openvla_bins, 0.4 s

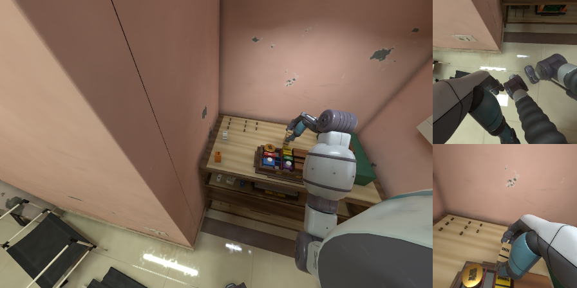R 370 -49 772, -30 52 80, 41 -69 60, 50, tips 22 23 153, 34 93 155, 9 93 155. L -126 646 500, 32 95 0, 25 -8 -96, 119, tips 21 14 152, 30 -130 154, 6 -130 154. Base. Camera 1476, 0 -66 -75

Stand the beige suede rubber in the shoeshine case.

108 147 124 128 113 109 75 128 128 128 128 128 128 128 128 128 128 128 128 128 128 128 255 128 128 128 128 128 128 128 128 128 128 128 128
